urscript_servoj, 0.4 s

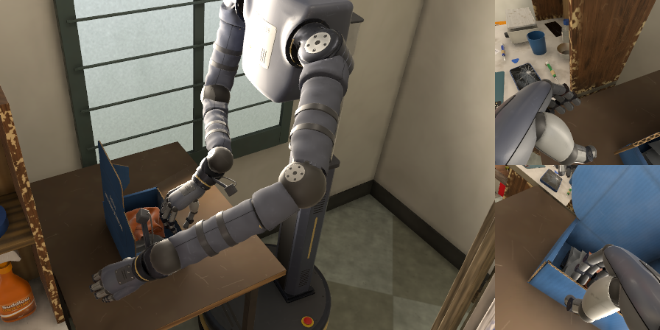R joints 15 -1 -72 84 -28 -72 72, 394 124 76, 14 2 -99, 98 11 14, 24, tips 15 28 124, 21 67 125, 4 68 125, -12 68 122, -28 70 109. L joints 54 50 -85 64 124 -25 -6, 603 286 140, -8 -59 -80, -99 -1 11, 66, tips 15 -6 124, 21 -87 125, 4 -87 125, -12 -88 121, -28 -89 109. Torso joints 889. Base. Camera 711 1093 1086, -37 -70 -61, -90 42 7
servoj([0.2595, -0.0207, -1.2510, 1.4718, -0.4970, -1.2602, 1.2508]) # right
rq_move(192) # right
set_thumb([0.015, 0.028, 0.124]) # right
set_index([0.021, 0.067, 0.125]) # right
set_middle([0.004, 0.068, 0.125]) # right
set_ring([-0.012, 0.068, 0.122]) # right
set_little([-0.028, 0.070, 0.109]) # right
servoj([0.9419, 0.8813, -1.4761, 1.1250, 2.1656, -0.4347, -0.0999]) # left
rq_move(79) # left
set_thumb([0.015, -0.006, 0.124]) # left
set_index([0.021, -0.087, 0.125]) # left
set_middle([0.004, -0.087, 0.125]) # left
set_ring([-0.012, -0.088, 0.121]) # left
set_little([-0.028, -0.089, 0.109]) # left
set_torso([0.889])
set_base([0.000, 0.000, 0.0000])

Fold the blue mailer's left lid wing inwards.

rq_move(224) # right
set_thumb([0.015, 0.034, 0.124]) # right
set_index([0.021, 0.058, 0.126]) # right
set_middle([0.004, 0.060, 0.125]) # right
set_ring([-0.012, 0.059, 0.122]) # right
set_little([-0.027, 0.062, 0.109]) # right
set_little([-0.027, -0.089, 0.109]) # left
set_base([0.000, 0.000, 0.0004])
